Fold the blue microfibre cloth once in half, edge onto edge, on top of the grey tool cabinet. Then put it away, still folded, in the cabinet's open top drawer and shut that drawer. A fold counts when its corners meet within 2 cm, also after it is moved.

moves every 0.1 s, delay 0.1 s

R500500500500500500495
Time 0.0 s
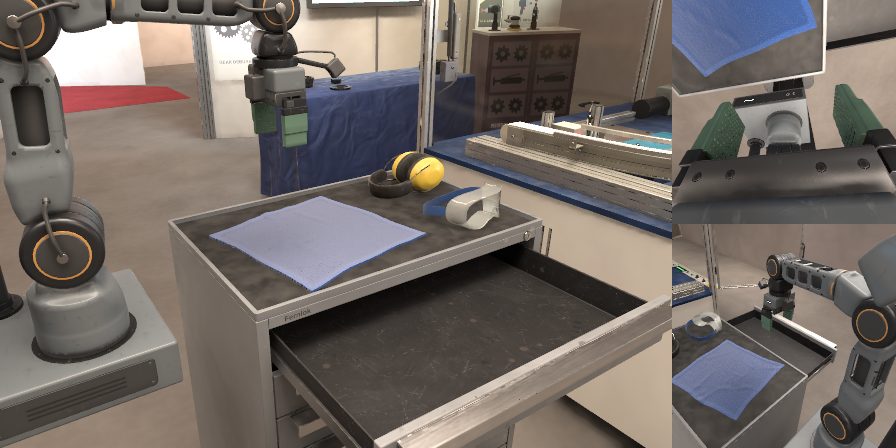C523 R477558475500600500552500415094e398510445

R498503507
R496507519499498499485
R493512532498497498500
R490517543497496498486
R489521548497496498500
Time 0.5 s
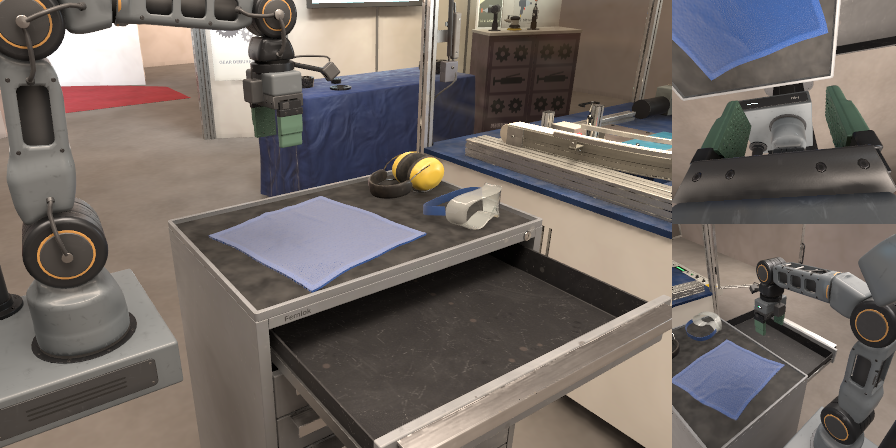C523 R475561484502600498555497416075e399510445

R489524550497495498489
R489527548497495497500
R489528547497495497488
R490530546497496498500
R490531546497496498488
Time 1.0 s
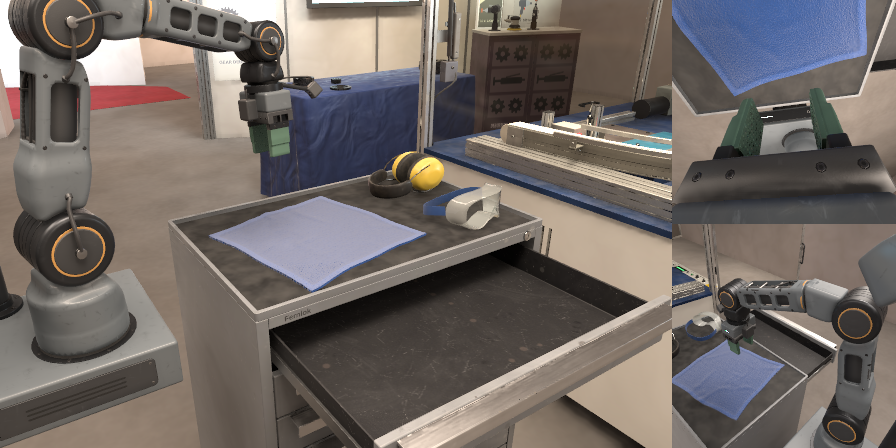C523 R469575510507599492561489422049e406511453

R490533545497495497500
R490534544497495497489
R491534542498495498500
R492535540498496498492
R493534535499497498500
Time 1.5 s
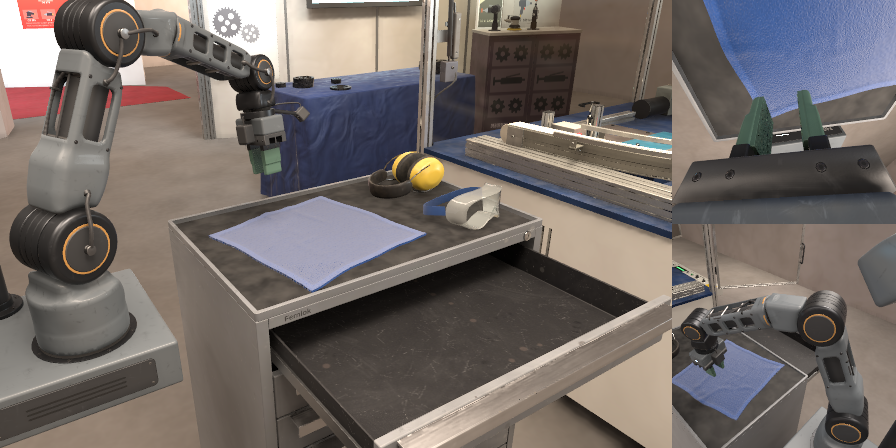C523 R464592532512598487567482428024e414516470

R494532530499498499496
R496528524
R496524519500499499500
R497516512500499499500
hold
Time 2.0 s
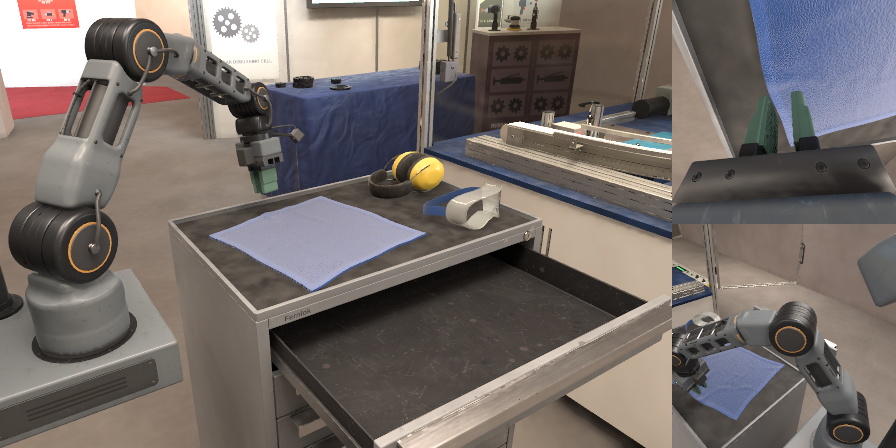C523 R461607546515598485569479430018e418524484

hold
hold
hold
R500514502500502500500
R499528503500503500500
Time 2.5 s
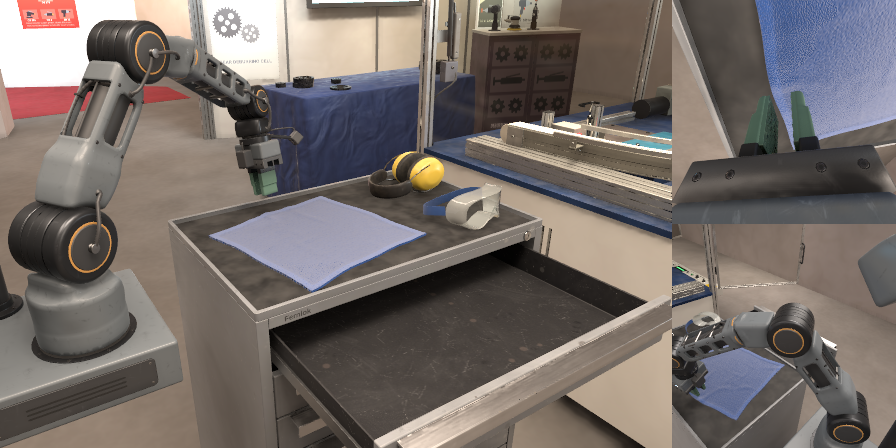C523 R461608547515598485569479430018e418525485

R499531502500503500500
R500524501
R500517499
R500512499
R500506500
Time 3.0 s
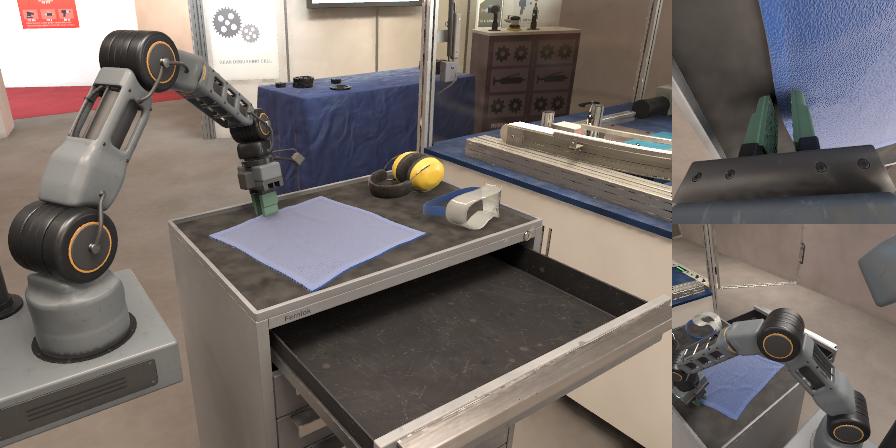C523 R461620547514598485566479428017e420529490

hold
hold
R501504499501500501496
R502503498502500503492
R503503497503500503500
R503502497503500503482
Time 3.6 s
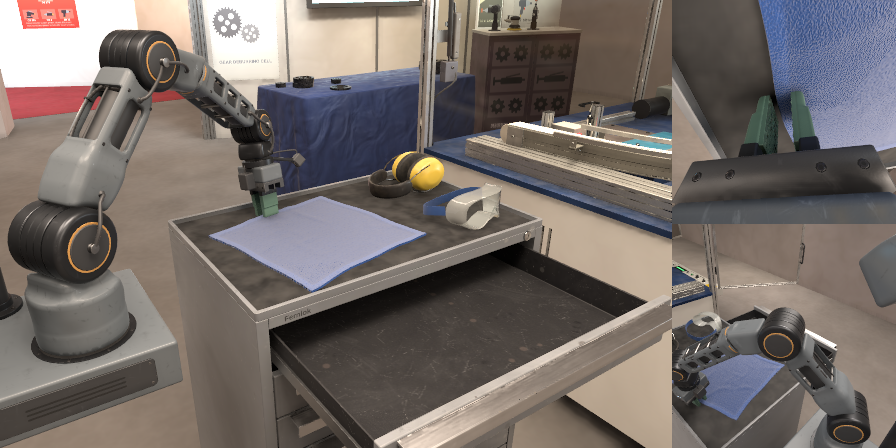C523 R461621547512598487567482428018e421529489

R503502497503500503500
R503502497503500503500
hold
hold
R500505500
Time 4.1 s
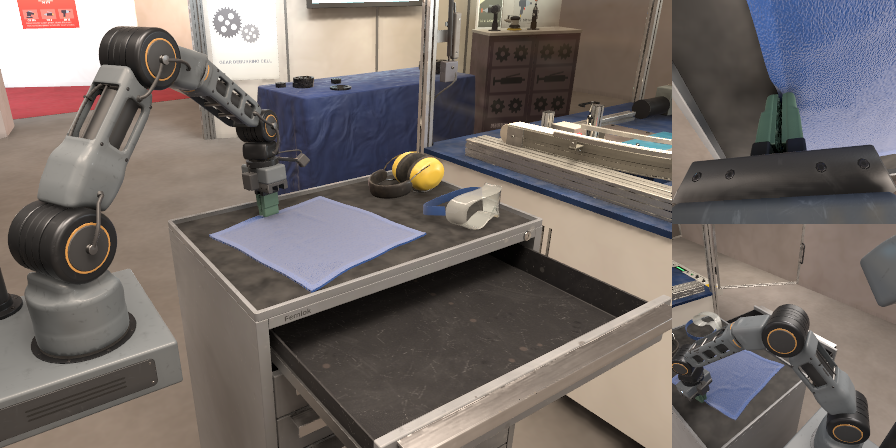C523 R462620546508599493567490427003e422528487

R501504499501500501500
R502499498505500506500
R503493497510499510500
R505489495513499512500
R505487494513498513500
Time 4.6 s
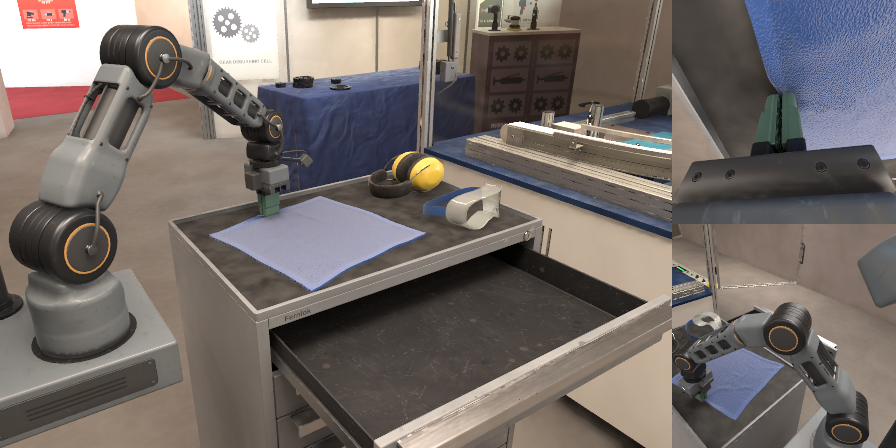C523 R463619546500600499568500427003e423526485

R506489495513498513500
R506492495513499512500
R503495497509500508500
R501498499
hold
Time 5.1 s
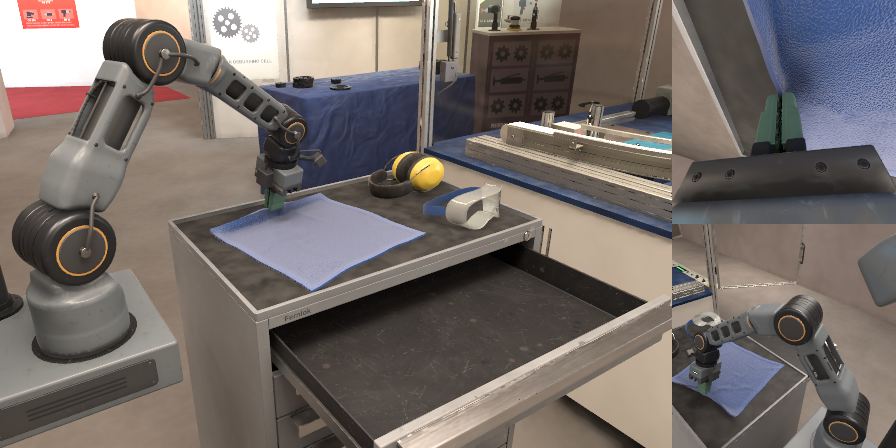C523 R465614543480596521567529432002e427524478

hold
hold
R502498497505500506500
R504496495511500511500
R506496494514500514500
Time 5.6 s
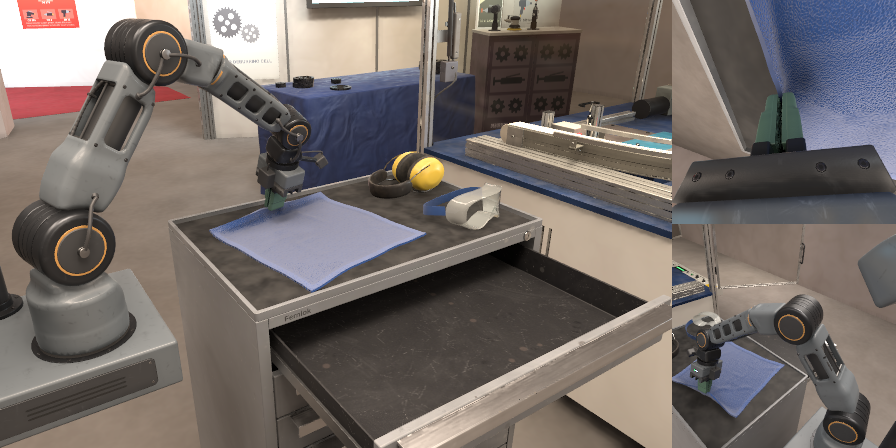C523 R466613542475593525566536433002e427524478

R506497494514500514500
R508498493514500514500
R511498489514500514500
R516499484513500513500
R522500478512501512500
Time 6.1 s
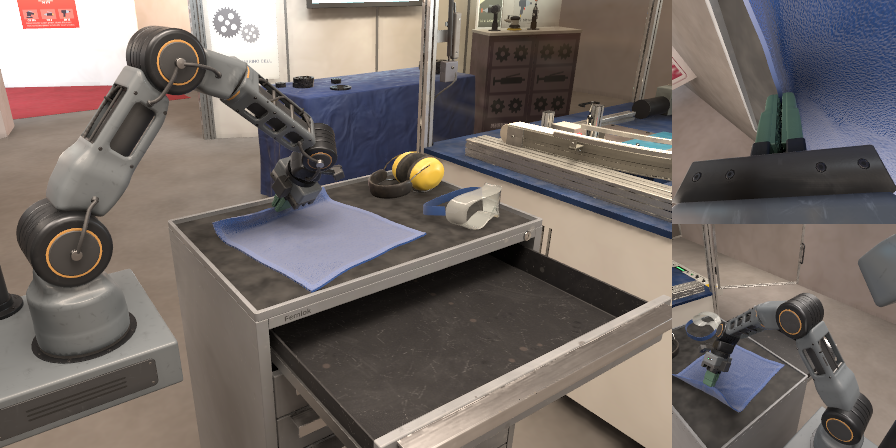C523 R470612538454575547553566446002e436527474

R528501472510501510500
R531501468508500508500
R532501467
R531501468
R531501468
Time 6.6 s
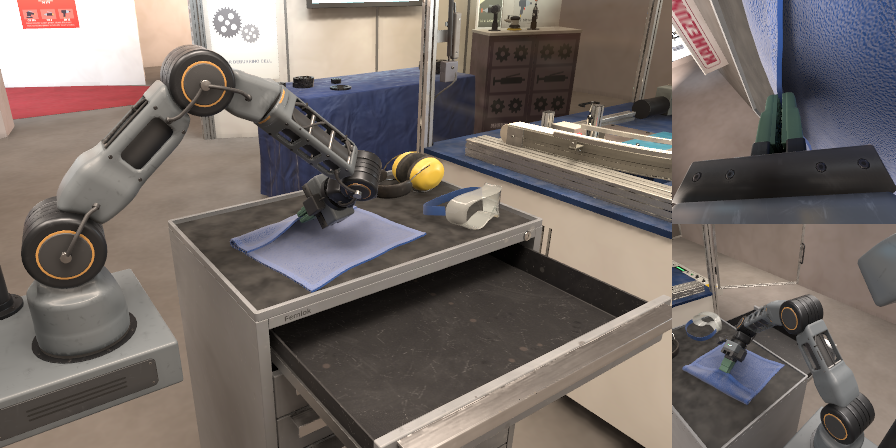C523 R486612522445562556543579456002e448533467

R532501467498500498500
R532500467497500497500
R530499468496500496500
R529499470496500496500
R527499472496500497500
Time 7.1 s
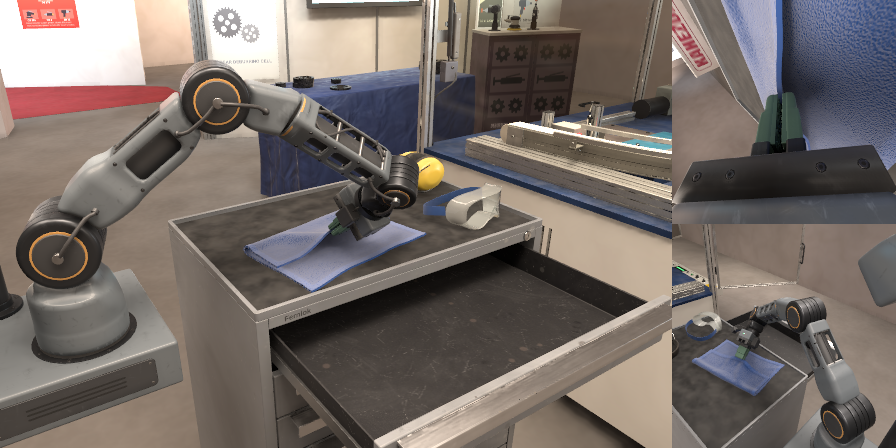C523 R502612505448567553547574453002e455538461

R525500474497500497500
R522500477
R518500481
R515501484
R512500488
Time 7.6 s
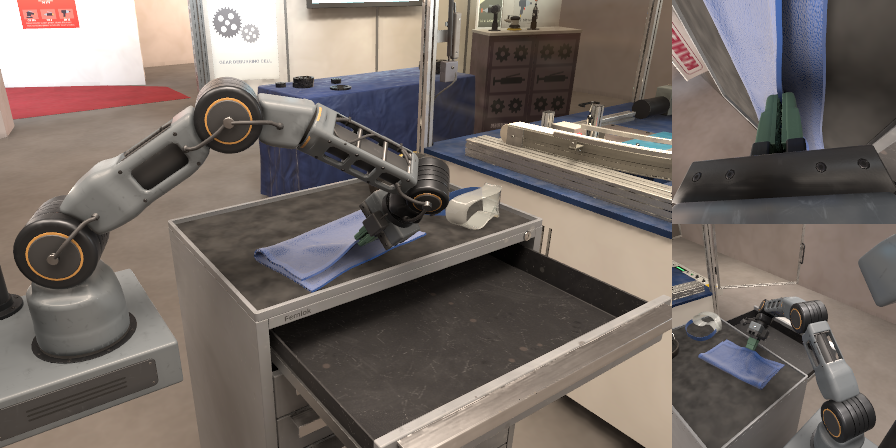C523 R513612493450570551549571450002e461544455

R510500490
R506500494
hold
hold
hold
hold
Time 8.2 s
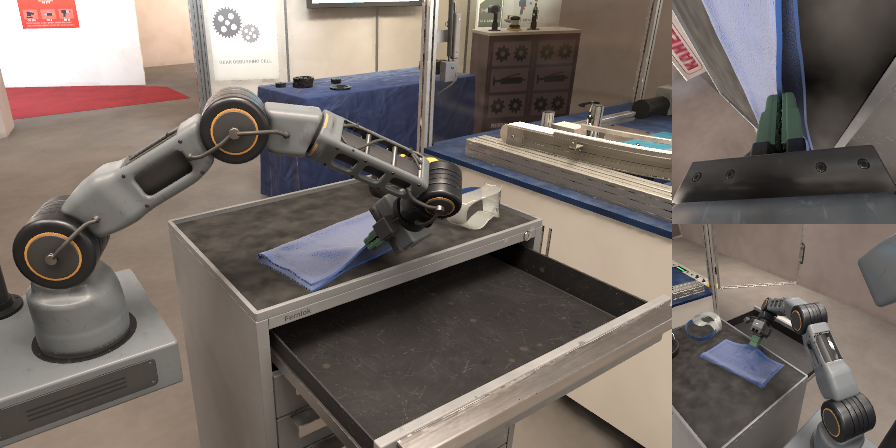C523 R517612490450570551549571450002e463547453

R504500496
R507500493499500499500
R506504494495500495500
R503508497492500492500
R500510500491499491500
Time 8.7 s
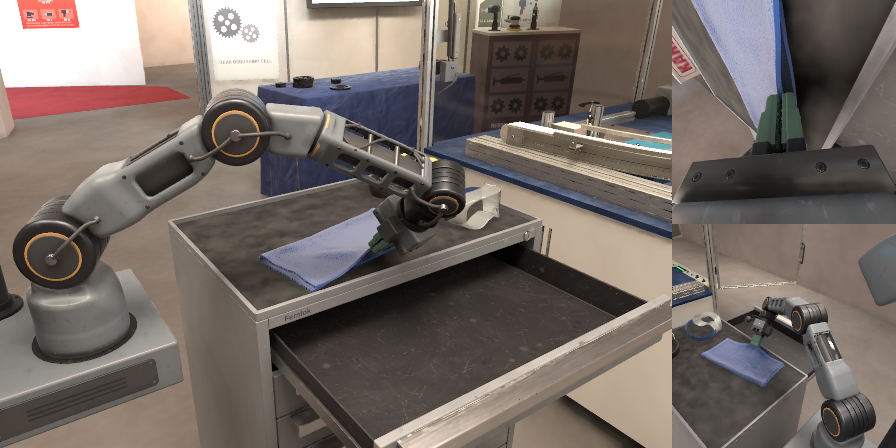C523 R519613487453574548552567447002e464548453

R500510500493499493515
R499506501496500496500
R498501501
R498498502
R500497501
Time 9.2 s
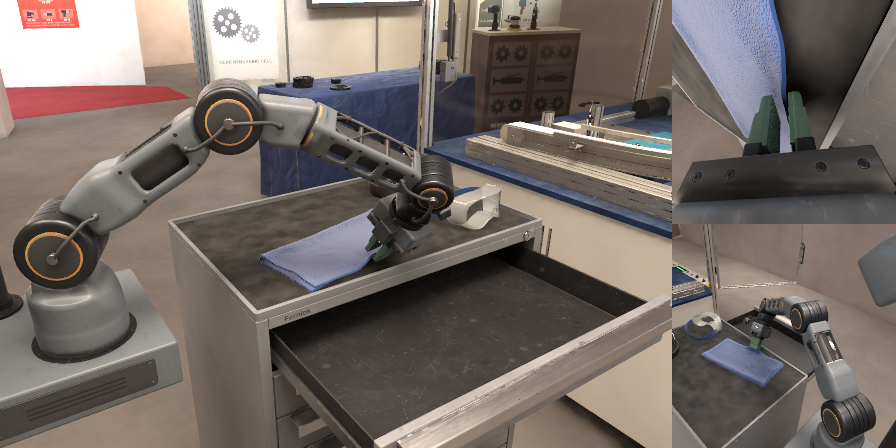C523 R518616488459582541558558442017e461544455

R504491496499497498500
R508485491500493497500
R506482491500486494500
R499483493500480491509
R487484496500474488500
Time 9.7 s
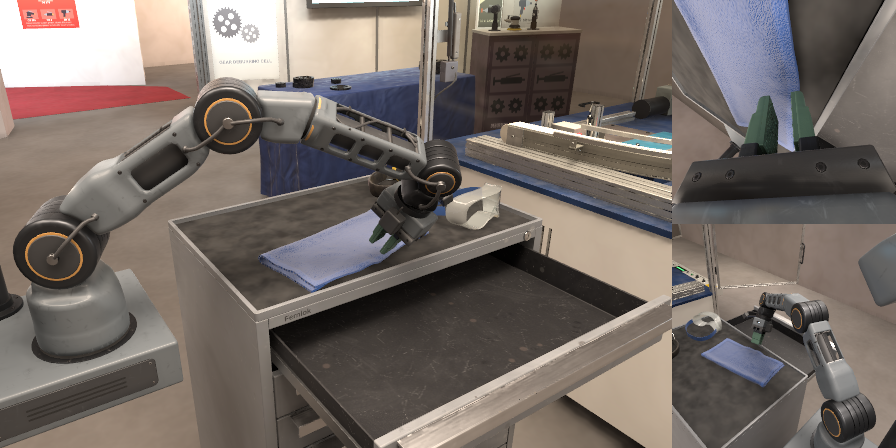C523 R520610485459584535569553451017e461544454

R476486496500470487514
R468489496500468486500
R465492496500469486510
R464495496500469486500
R466497497500468486505
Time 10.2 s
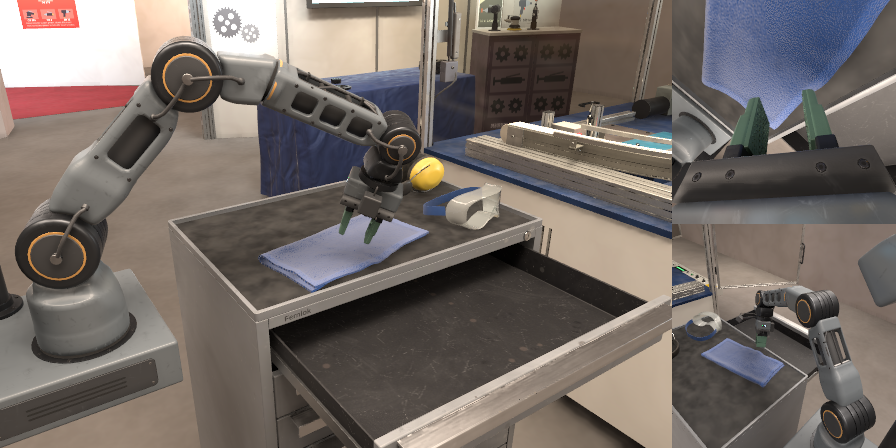C523 R506604483468594515594533496037e447529456

R468500497500468486500
R469502497500469486500
R470504497500469487500
R471506498499469487510
R474507498499473488500
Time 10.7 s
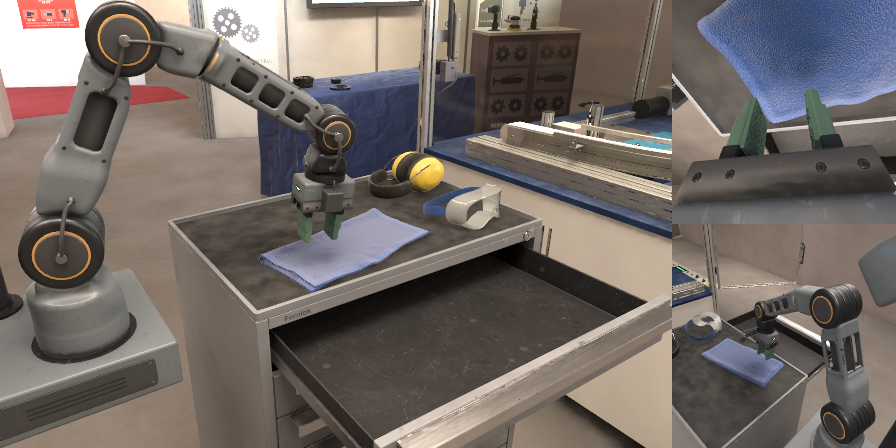C523 R490605482488599502586509550046e427517455

R479507499500478490500
R488504499500487495500
R496502500
R500501500500500500500
R500500500
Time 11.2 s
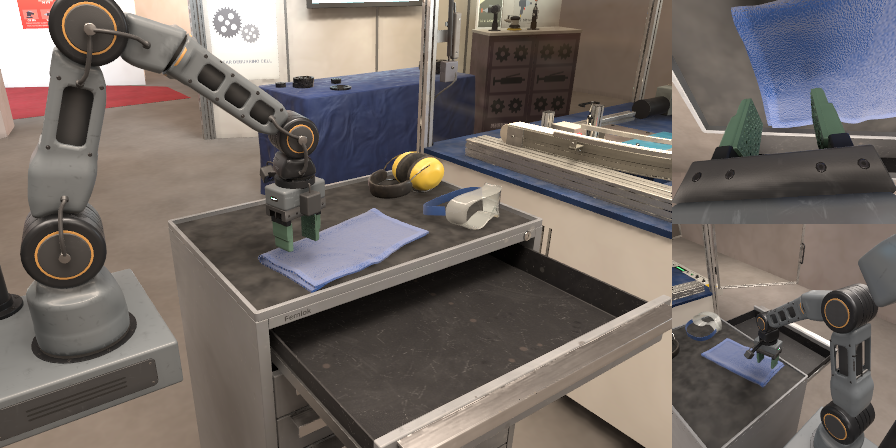C523 R482608481500600500571500571052e417513453

hold
R501501500
R503511502
R504520503500501500500
R503524503
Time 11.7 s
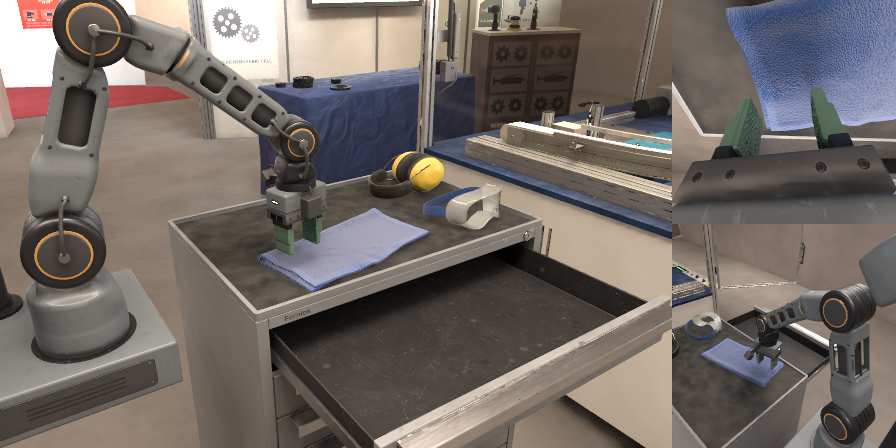C523 R483611482500600500571500570052e418513453

R501521501
R500518500
R500515500
R500509500
hold
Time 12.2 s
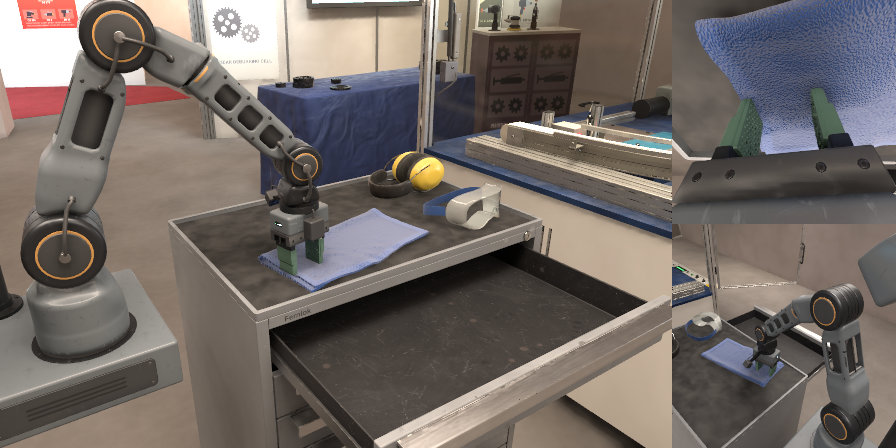C523 R484620482500600500571500570052e424516456

R499503500500500500490
R499503500500500501490
R499503500500500501490
hold
hold
hold
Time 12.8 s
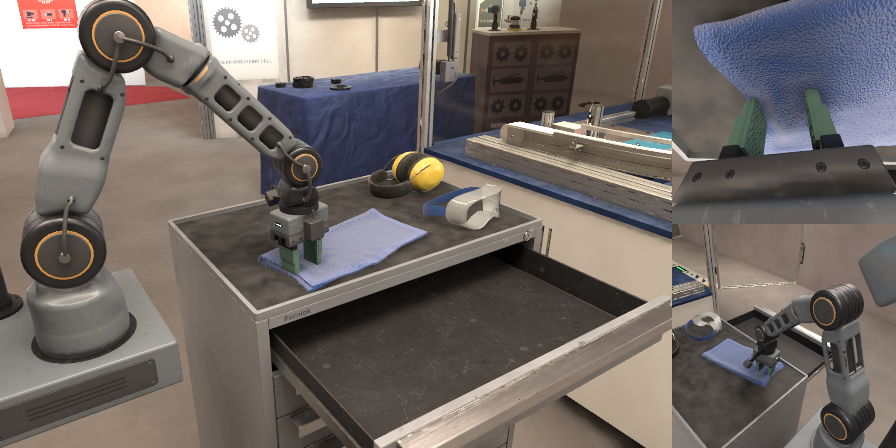C523 R484620482500600500571500570042e424516456

R499503499500500500491
hold
hold
hold
R500503500499500501492
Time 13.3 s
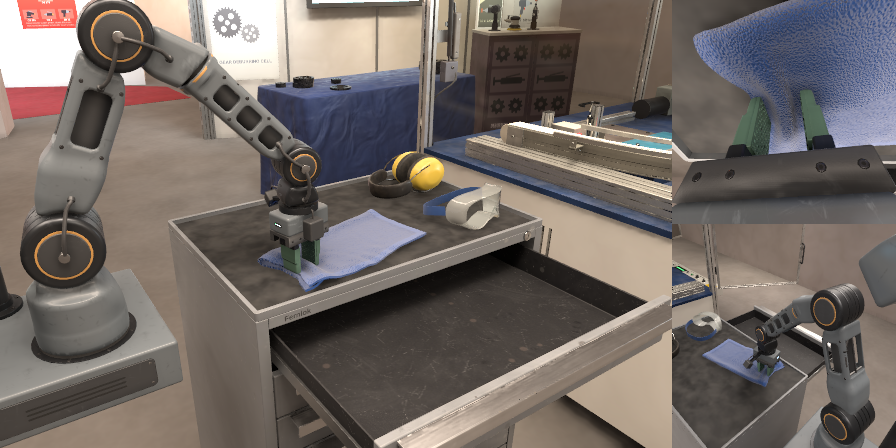C523 R484620482501600501571499570034e424516456

hold
hold
hold
R499503499500500500492
hold
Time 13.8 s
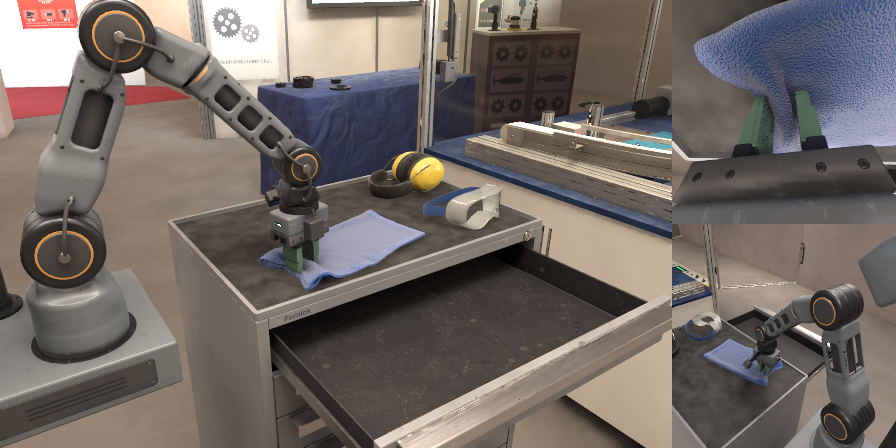C523 R484620482500600500571500570026e424516456

hold
R499503500500500501500
R499503500500500501491
R499503499500500501491
R499503499500500501494
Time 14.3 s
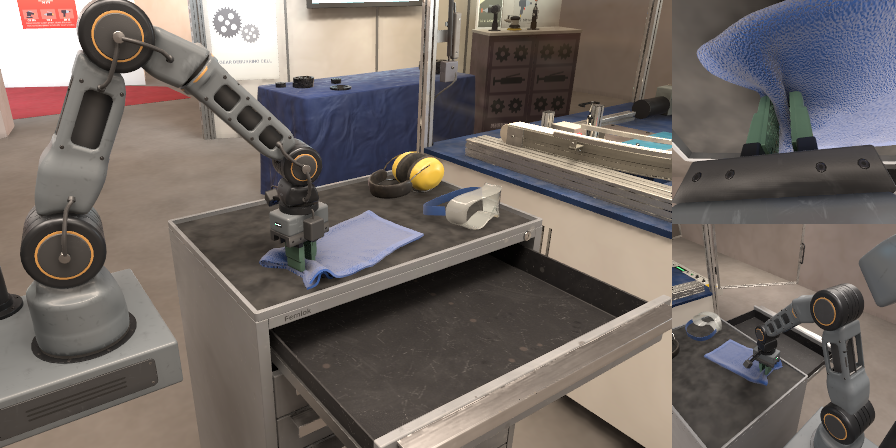C523 R484620482501600500571499570012e424516456

R499503499499500501494
R499503500499500500495
R499503500500500500495
hold
hold
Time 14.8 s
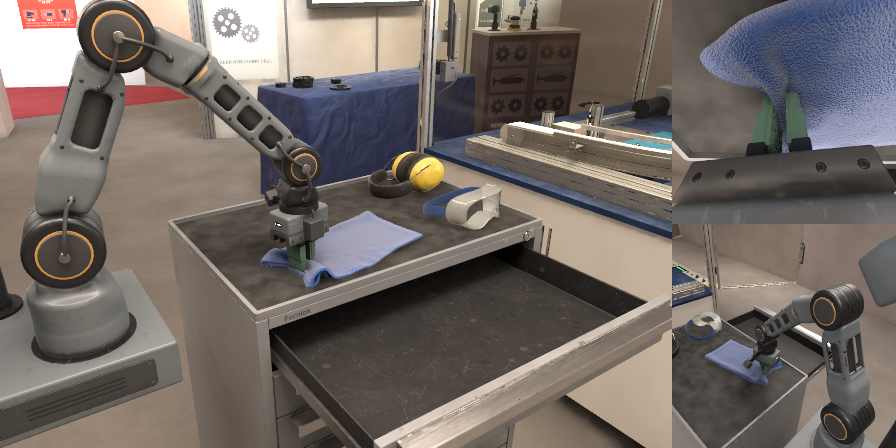C523 R484620482501600500572499570009e424516456

R500502500
R501495500
R502486502
R505476505501500499500
R508469508502500497500
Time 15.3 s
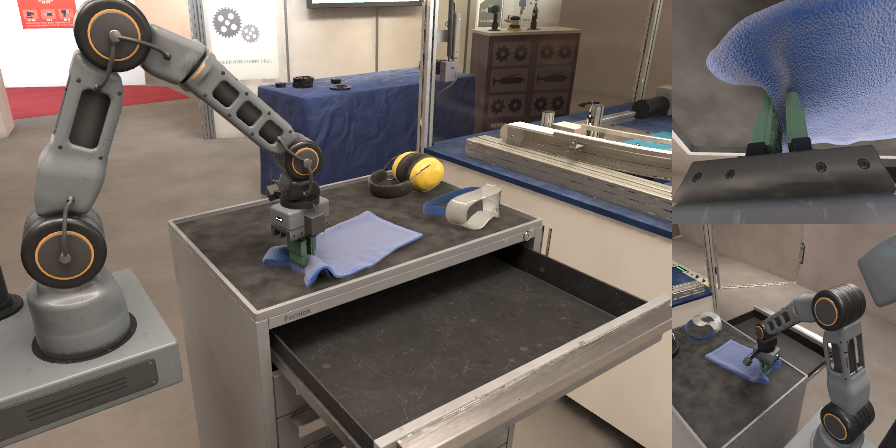C523 R484616483500600500572500570009e423515456

R512464511504500496500
R514465513505500495500
R510477510
hold
hold
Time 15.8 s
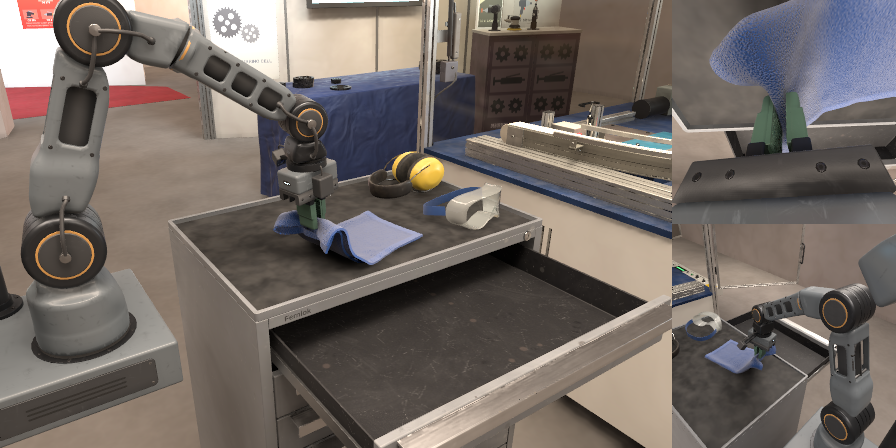C523 R489601488506600506571492570009e418513454

hold
hold
hold
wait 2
R505491504502500498500
R510481510503500497500
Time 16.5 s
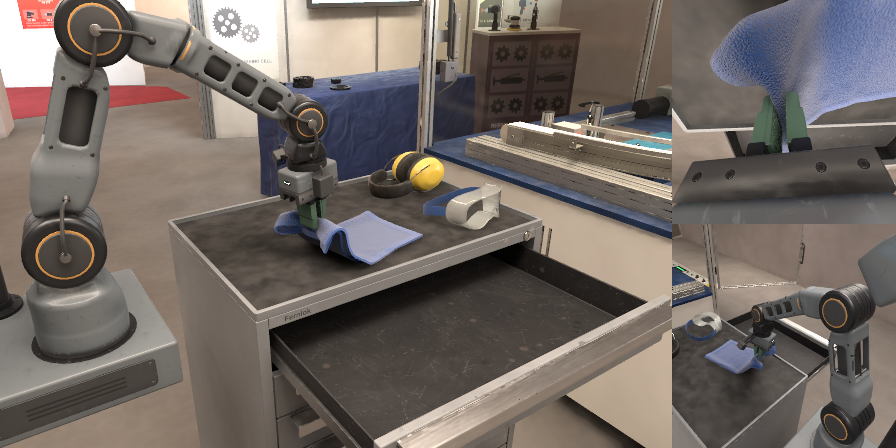C523 R489601488506600506571492570009e418513454

R515472515504500496500
R518468517505500495500
R520464519506500494500
R521462520506500494500
R522461522506500494500
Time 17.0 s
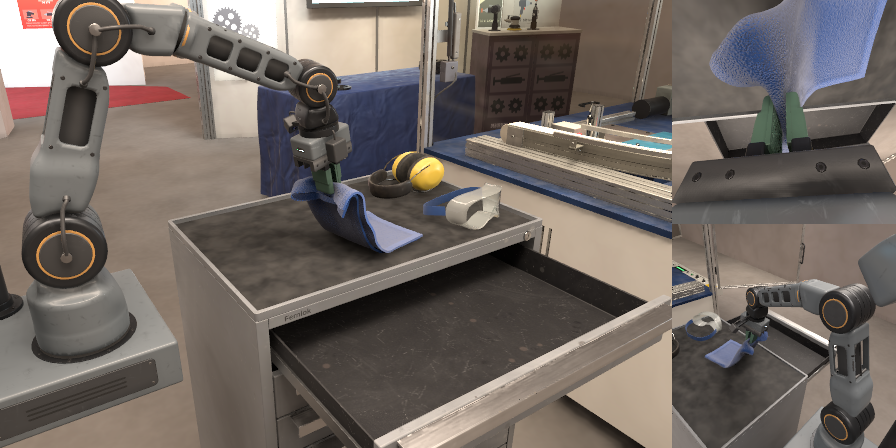C523 R498585496514598514570480568009e417513454

R523461524506500493500
R523460525507500493500
R523460525507500493500
R526460524508500493500
R529463523508500492500
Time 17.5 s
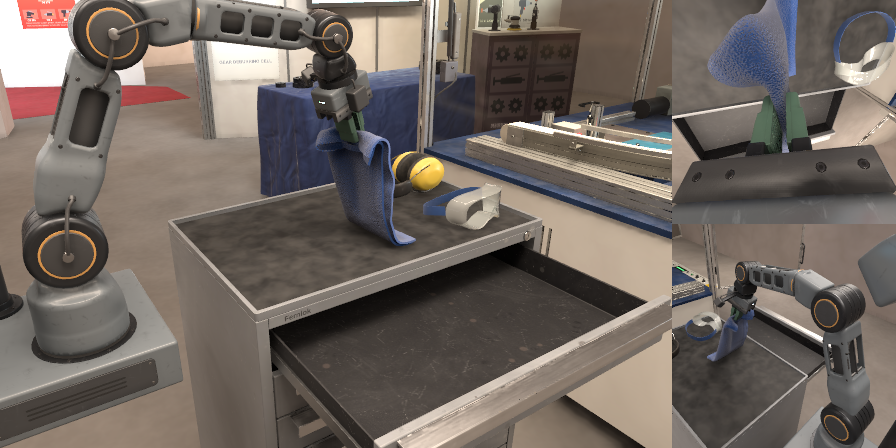C523 R509564508525594524567466565009e422515457

R536468516507502492500
R542473508507505492500
R546478496507506492500
R547483486507506492500
R544489476506506493500
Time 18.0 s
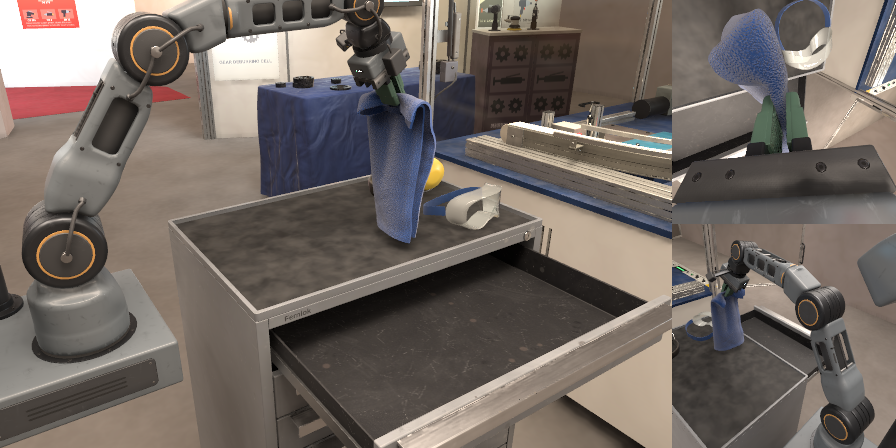C523 R530549512538586533565450556009e434521462

R541495469505506493500
R537498464504505494500
R534499461504504495500
R532500459503503496500
R532501459503503496500
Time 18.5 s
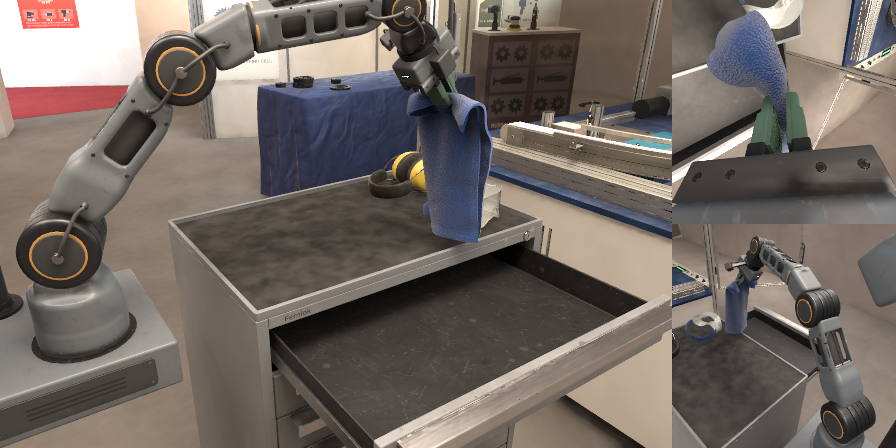C523 R550547495549580536564439547009e445527458

R532502460503504495500
R533503461503504495500
R534507465504504495500
R536514472504503494500
R534523482504502494500
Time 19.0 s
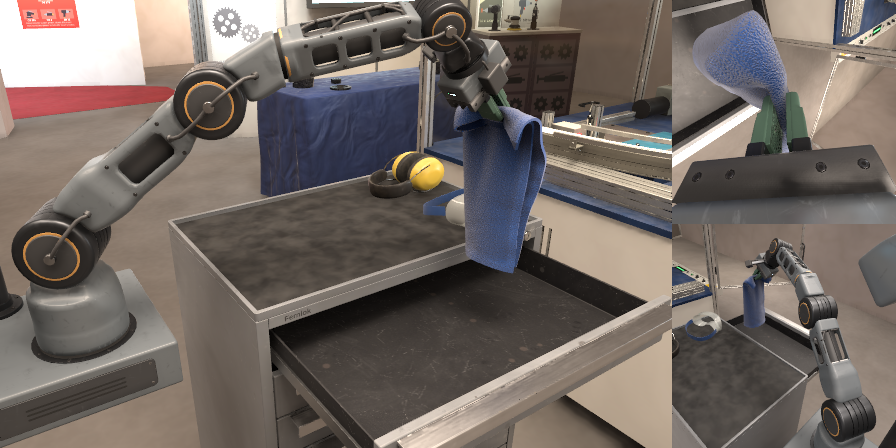C523 R566550475557574537562432539009e457538450

R529530491503501494500
R523535496502501495500
R518536498502501497500
R511536498
R503536498
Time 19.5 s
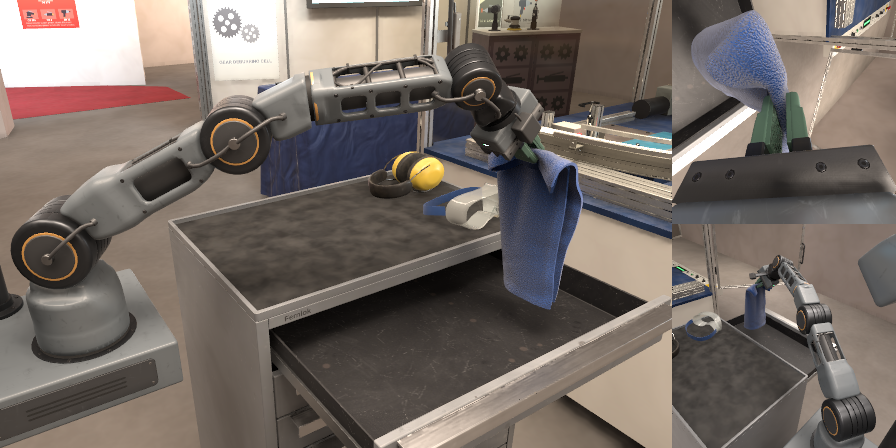C523 R579567471562568539558427536009e465550448

R493532496499500501500
R487528492498500503500
R481523488497500505500
R476519485497500506500
R473515484496500507500
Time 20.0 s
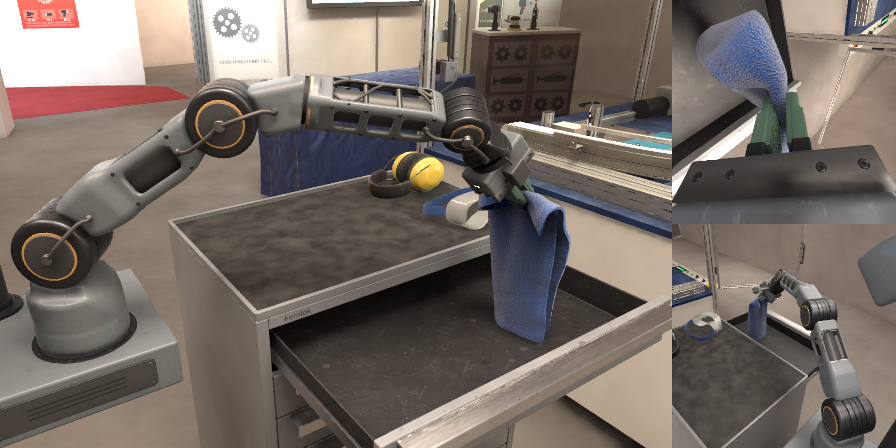C523 R574582467559572537561430538009e461543447

R473515483495500509500
R472516483494500510500
R471516483494499510500
R470517482494499510500
R470520481494500510500
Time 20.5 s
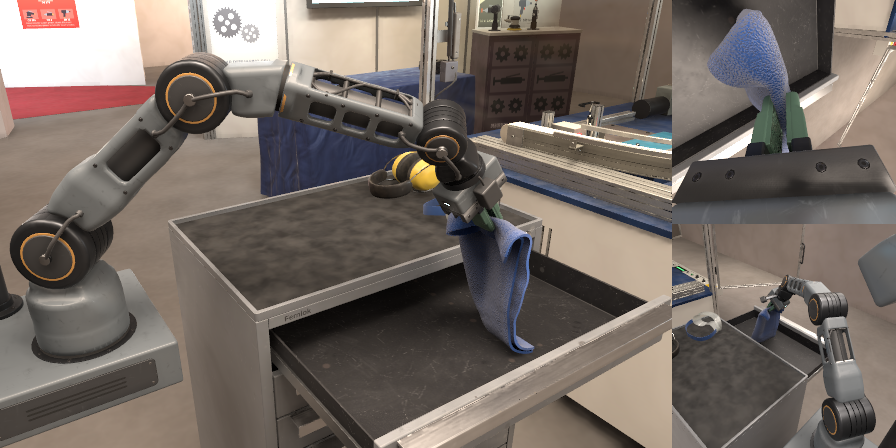C523 R560590458547583530570444544009e454534444

R470522481493500510500
R469523482493500510500
R469525481493500512500
R469527480493500513500
R470529481492500513500
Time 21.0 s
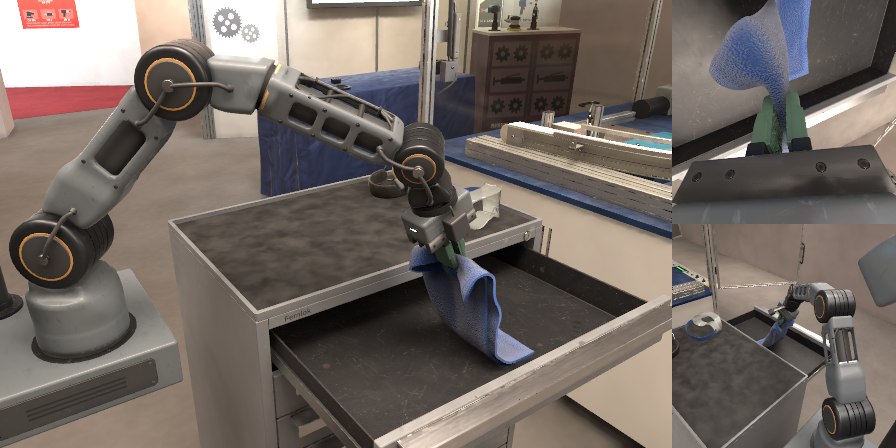C523 R544602448531593520579463549009e448529442

R470531482491500513500
R471534483491500513500
R473536484492500514500
R475536485492500514500
R477535485491500514500
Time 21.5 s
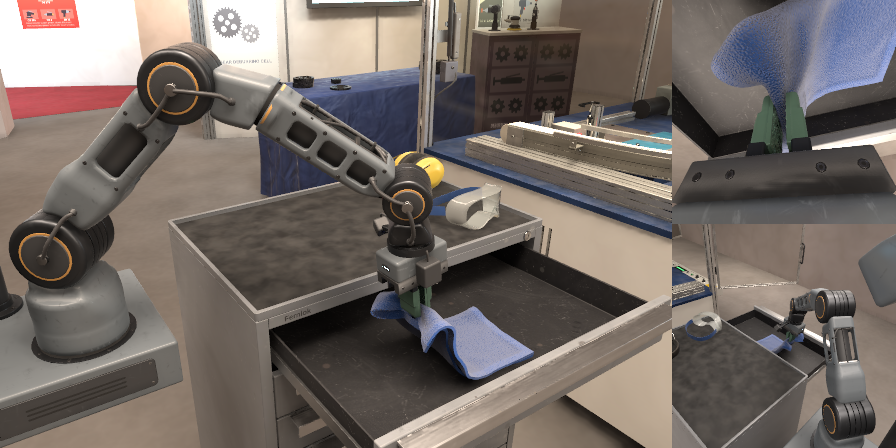C523 R529620439508599506584490553009e450530441

R476533485491500514500
R476529485491500514500
R478525486491500515500
R481523489491500515500
R488522493491499513500
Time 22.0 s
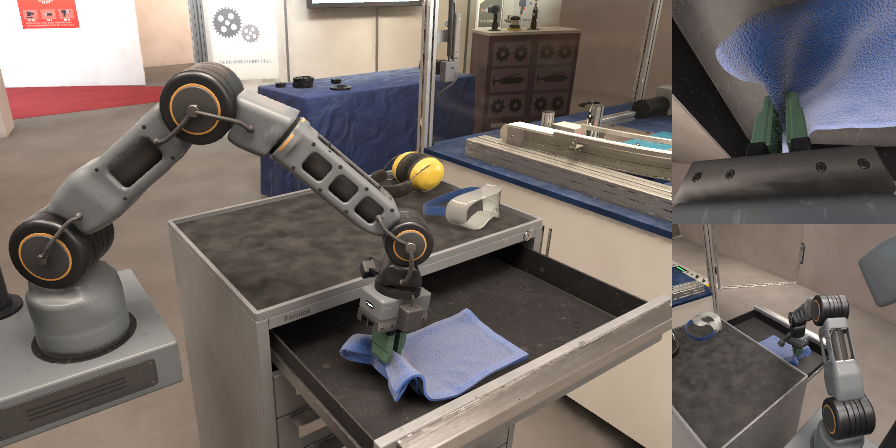C523 R517636432483598490583519552008e456537441

R493520496493499511500
R499516499496500507500
R502513501
R502507502
R501502501499500500500
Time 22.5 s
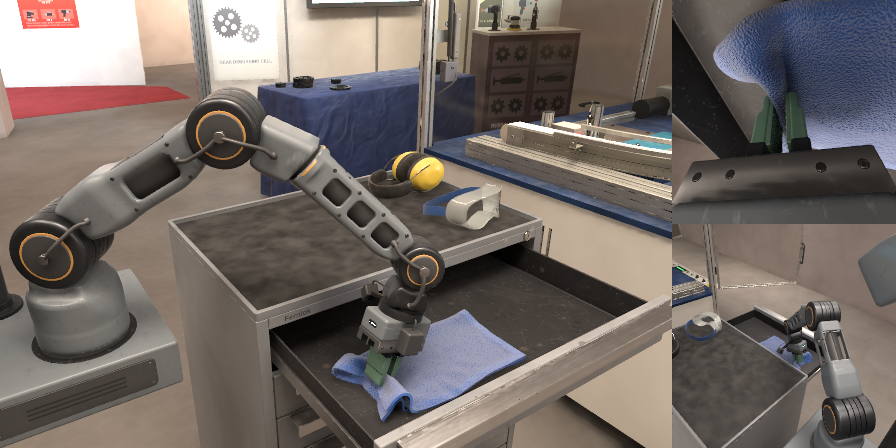C523 R515644430471594482580534550008e463546442

hold
hold
hold
R498500499500500500515
R495500498500500500529
R494499496
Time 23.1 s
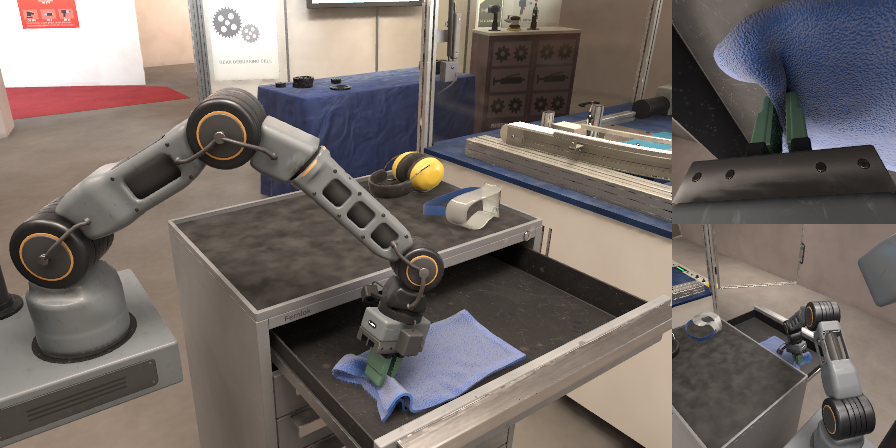C523 R515645430471594482580534550008e463546442

R494497496500500501536
R495495497
R496491498
R500485500
R505479503
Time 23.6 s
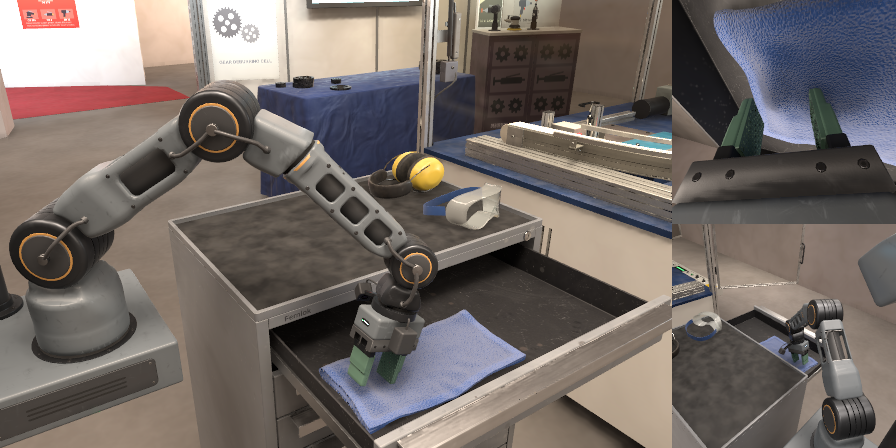C523 R512642429471594482580534550050e461543441

R510474506500500498500
R513470506500500495500
R517470503501499490500
R521473500502499485500
R526476495503499483500
